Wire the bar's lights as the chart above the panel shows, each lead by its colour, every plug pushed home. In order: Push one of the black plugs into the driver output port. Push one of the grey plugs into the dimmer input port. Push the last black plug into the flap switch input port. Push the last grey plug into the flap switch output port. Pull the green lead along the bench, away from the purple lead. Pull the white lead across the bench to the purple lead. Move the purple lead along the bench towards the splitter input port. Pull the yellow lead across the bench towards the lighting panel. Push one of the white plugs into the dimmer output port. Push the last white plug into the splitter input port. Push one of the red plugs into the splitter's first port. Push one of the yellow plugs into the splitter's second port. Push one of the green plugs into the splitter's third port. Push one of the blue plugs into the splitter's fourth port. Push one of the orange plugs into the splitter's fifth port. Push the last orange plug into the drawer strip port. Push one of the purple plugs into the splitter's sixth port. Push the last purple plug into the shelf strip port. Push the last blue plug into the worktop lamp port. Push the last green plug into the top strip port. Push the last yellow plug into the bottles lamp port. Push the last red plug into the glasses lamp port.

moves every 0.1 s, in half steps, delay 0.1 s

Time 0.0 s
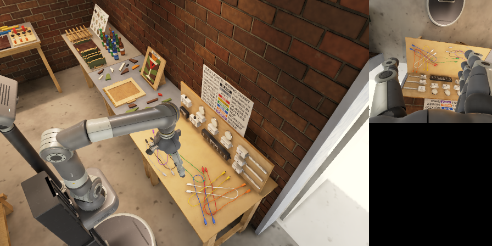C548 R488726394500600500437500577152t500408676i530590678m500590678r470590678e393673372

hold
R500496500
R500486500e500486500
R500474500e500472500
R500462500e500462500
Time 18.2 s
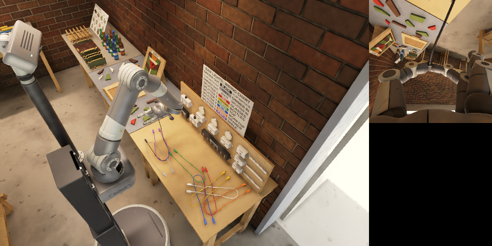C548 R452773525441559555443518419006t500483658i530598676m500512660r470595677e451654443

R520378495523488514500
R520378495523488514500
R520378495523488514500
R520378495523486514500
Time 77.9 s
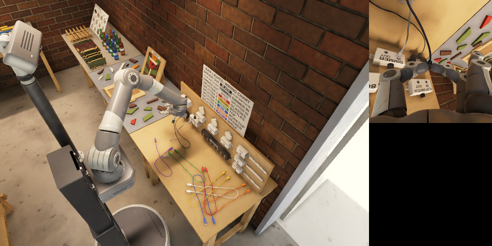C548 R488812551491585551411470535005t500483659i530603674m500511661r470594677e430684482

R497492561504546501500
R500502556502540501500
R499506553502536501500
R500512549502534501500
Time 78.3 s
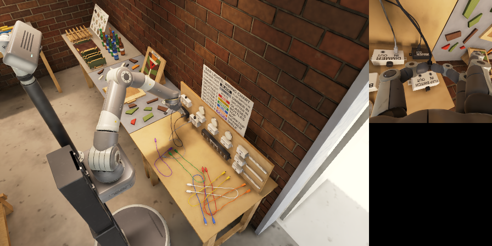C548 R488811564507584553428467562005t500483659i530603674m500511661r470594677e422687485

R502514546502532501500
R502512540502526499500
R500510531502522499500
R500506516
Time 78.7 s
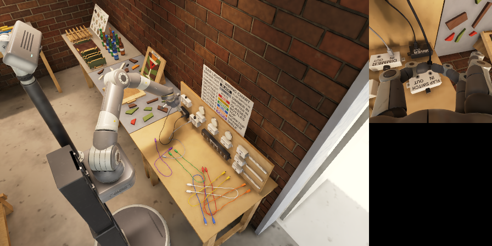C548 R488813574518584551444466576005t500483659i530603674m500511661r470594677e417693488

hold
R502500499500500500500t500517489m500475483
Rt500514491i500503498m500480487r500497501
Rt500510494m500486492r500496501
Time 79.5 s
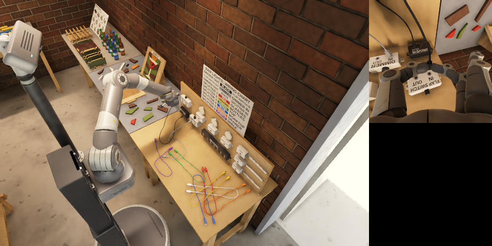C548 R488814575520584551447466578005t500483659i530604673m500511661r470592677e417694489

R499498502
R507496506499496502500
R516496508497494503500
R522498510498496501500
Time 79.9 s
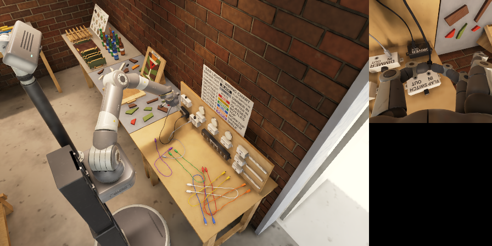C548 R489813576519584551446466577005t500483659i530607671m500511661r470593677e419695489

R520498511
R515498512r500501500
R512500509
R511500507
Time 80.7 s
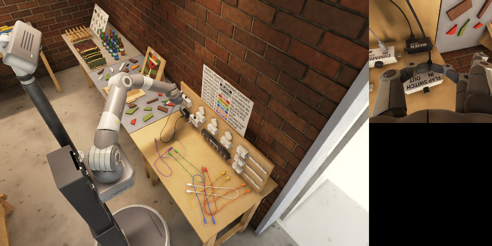C548 R495814580518585550445466576005t500483659i530607671m500511661r470594677e422699490

R509498506t500511493i500501499m500484490
R509498506t500513492m500482488
R511498507t500514491m500479486
R512498509t500516490m500477484
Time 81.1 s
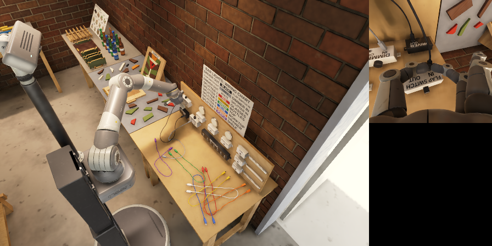C548 R495814580518585550445466576005t500483659i530604673m500511661r470594677e423700490

R512498509t500517488m500475482
R514498510t500518488m500474481
R517498513
R519498515
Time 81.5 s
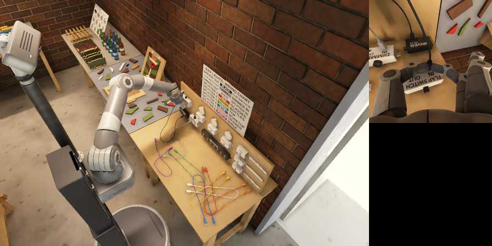C548 R496813581518585550445466577005t500483659i530603673m500511661r470594677e424701491

R515498512
hold
R515498512502500499500
hold
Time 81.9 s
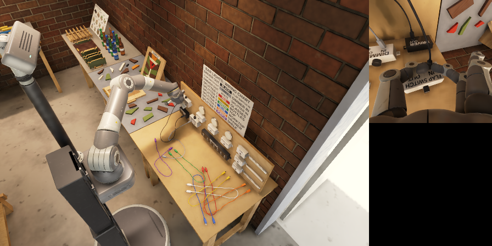C548 R497813581517585550445466576005t500483659i530603673m500512661r470594677e424701491

hold
R507498506t500514492i500503498m500479487
R499498502t500505497i500501499m500492496
Rt500499500i500501500m500501500
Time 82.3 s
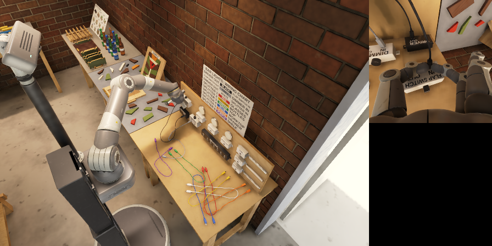C548 R497813582518585550445466576005t500483659i530603673m500511661r470594677e424701491

R498498499t500498500m500502500
R489486487t500496500m500504500
R476474473500498500500t500495500i500503498m500506500r500502499e476462488
R468466455498490499500t500490499i500511492m500511499r500516492e478446480
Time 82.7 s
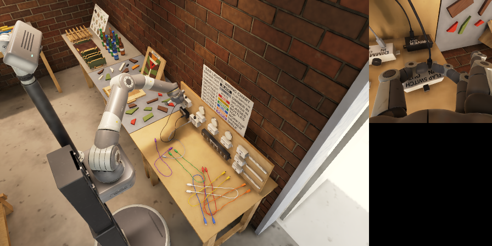C548 R496811580518584551445466576010t500481659i530603673m500514661r470594677e422696489

R468466442498480499500t500493499i500513491r500523487e491438473
R478480434496466499500t500496499i500513490r500522486
R487496431495452497500i500511491r500514489
R491506432495446495500i500508493r500506495
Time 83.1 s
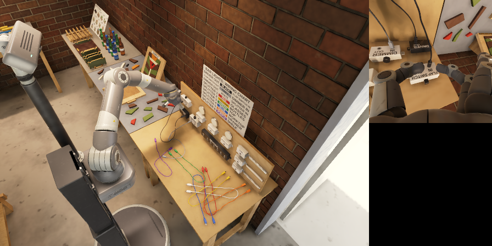C548 R489806567509585552430468564026t500474658i530617663m500524660r470618663e423684483

R490514433497444497500i500506495r500505496
R489522433497444497500
R490528433497444495500r500504496
R490532433497444495500
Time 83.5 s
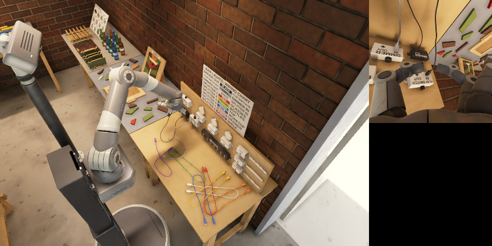C548 R486809553491586550409473530027t500474658i530624657m500524660r470623659e432682480

R489536433497444495500
R488538435499446496500e530520504
R488538435499446496500e527524507
R486538434501446496500e527526507
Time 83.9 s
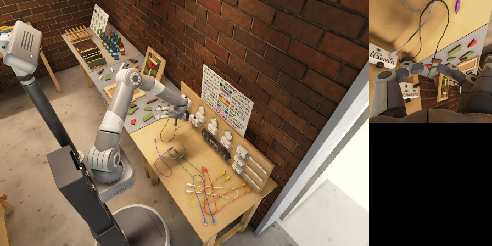C548 R483817538475587542403478490027t500474658i530625657m500524660r470624657e439685481

R488536437501446496500
R488538435501446496500
R488536437501446496500
R486536436501446496500
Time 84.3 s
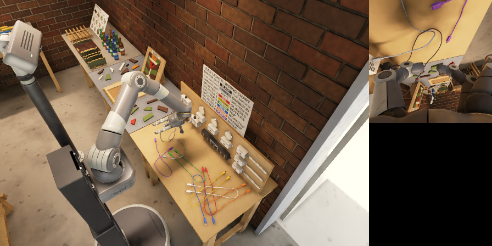C548 R480825523463588531415481451027t500474658i530625657m500524660r470624657e443691482

R486536436503446497500
R486536436505446497500
R486538436505446497500
R486542436503448497500
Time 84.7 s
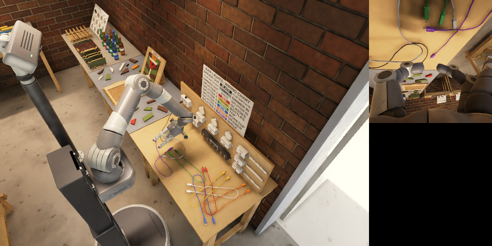C548 R477833509456588517442486420027t500474658i530625657m500524660r470624657e446697484

R486548436503452497500
R484558436502458499500e495546517
R485564438502464499500
R490554452502474499500
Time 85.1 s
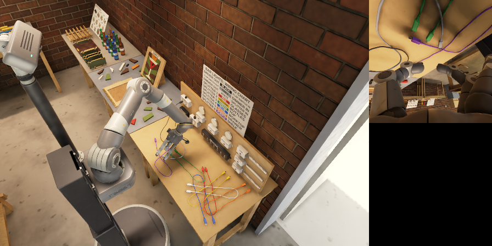C548 R473845495453588503474489404027t500474658i530625657m500524660r470624657e446706487

R494538467501484498500
R496520483
R497506495500498500500
R500500500
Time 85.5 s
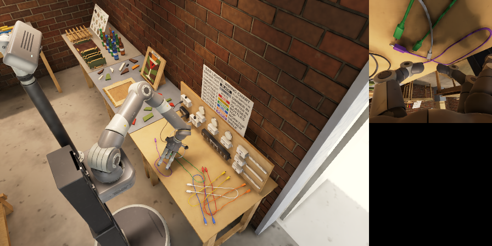C548 R472852489454589499484491402027t500474658i530625657m500524660r470624657e446710488

R500500500
hold
hold
R498508499502506499500
R494516498504512499500
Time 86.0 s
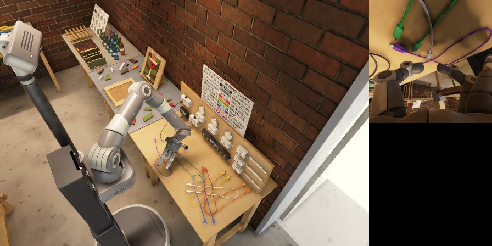C548 R472852489454589500484491402027t500474658i530625657m500524660r470624657e446710488

R493522496507516498500
R493524496509518498500
R495526497507514498500
R497528497504508499500
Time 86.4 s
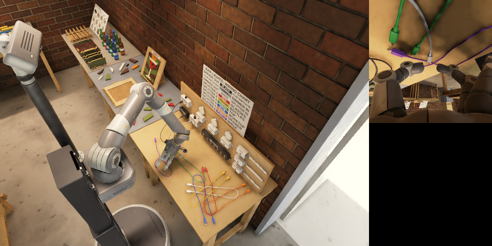C548 R470857488455589510472496404027t500474658i530625657m500524660r470624657e450712487

R498526499
R500522500
R500512500
Rt500504501m500496500
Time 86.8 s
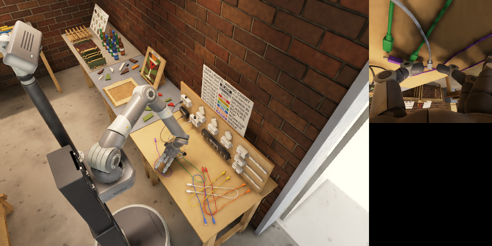C548 R470862488456589512470498405026t500474657i530625657m500524660r470624657e451715487

Rm500495500
Rt500504501m500495500
Rt500503501m500495500
Rt500503501m500495500
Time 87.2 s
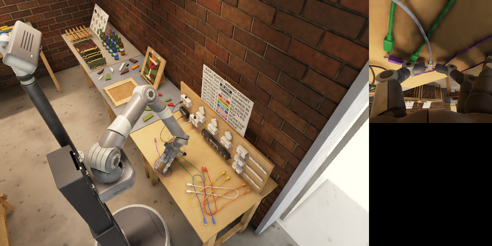C548 R470862489456589512470499405018t500478657i530625657m500519660r470624657e451715487

Rt500503501m500495500
Rt500504500m500495500
Rt500504500m500495500
Rt500505500m500495500
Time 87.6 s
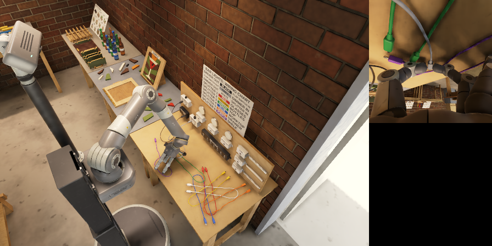C548 R470862489456589512470499405009t500481658i530625657m500513660r470624657e451715487

Rt500505500m500501500
Rt500502498m500496497
Rt500502498i500497503m500494497r500497503
Rt500502498i500495504m500493497r500495504
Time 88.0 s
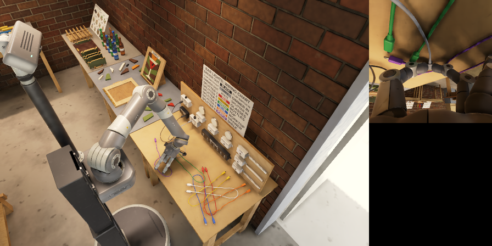C548 R470862489456589512470499405006t500483658i530625657m500512660r470624657e451715487

Ri500495504r500494505
Rt500504498r500495504
Rt500505498i500493505m500493497r500496503
Ri500493506m500492496r500496503
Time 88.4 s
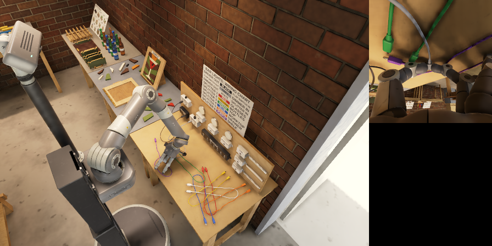C548 R470862488456589512470498405006t500482658i530621660m500511660r470617663e451715487

R501502498
R500486500t500507497i500493505m500490495r500497503
R498466499
R499448502500502500500t500508496i500495504m500489494r500496502e485456496
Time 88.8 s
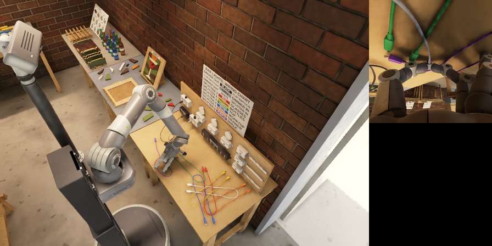C548 R470859488456589511470497405005t500482658i530614665m500511660r470615666e450712487

R502438509498508501500i500494504m500488493r500499500e483450494
R509436527495522503500t500509495i500492505m500487492r500497502e486448490
R515440545493538504500i500492505m500486492r500492505
R518448556490548506500t500510495i500492505m500485492r500492505
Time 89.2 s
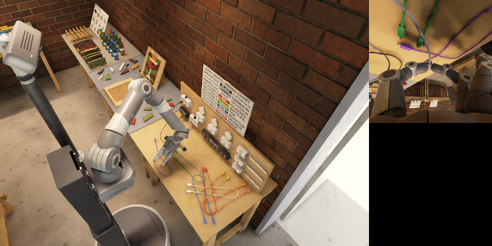C548 R472845494457589516454494411005t500482659i530607670m500511660r470610669e447701485

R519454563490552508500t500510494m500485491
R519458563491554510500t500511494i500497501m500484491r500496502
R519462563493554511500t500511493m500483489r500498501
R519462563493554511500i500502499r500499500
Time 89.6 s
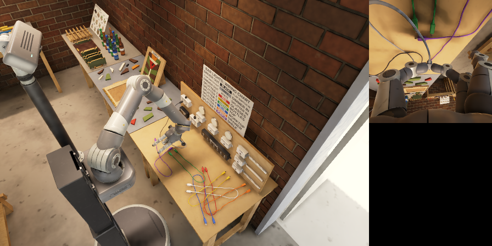C548 R476835508460588526423484438005t500483659i530601673m500511661r470603672e447694482

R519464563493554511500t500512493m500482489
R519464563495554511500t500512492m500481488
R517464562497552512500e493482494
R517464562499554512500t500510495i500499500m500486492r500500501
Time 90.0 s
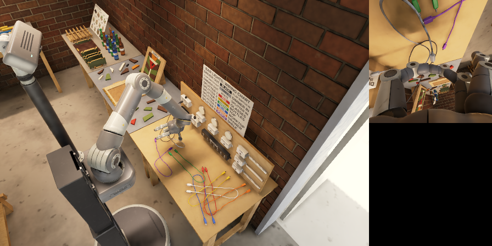C548 R480827522466586537407474474000t500487656i530603672m500504657r470603672e447689480

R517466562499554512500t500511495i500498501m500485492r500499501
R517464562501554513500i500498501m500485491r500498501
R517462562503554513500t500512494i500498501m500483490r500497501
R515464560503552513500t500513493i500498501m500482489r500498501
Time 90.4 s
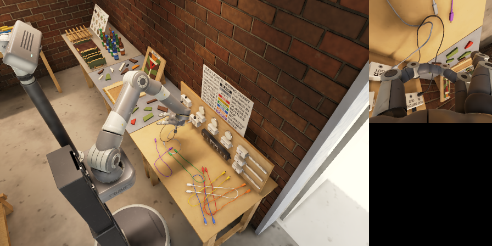C548 R484819537475583550408464514000t500487657i530601673m500504658r470601673e445684478

R513474545502538507500i500498501m500481488r500498501
R506490518501516502500t500510494i500491504m500485491r500491504
R499498502t500506496m500490494
Rt500502498i500491504m500496498r500491504
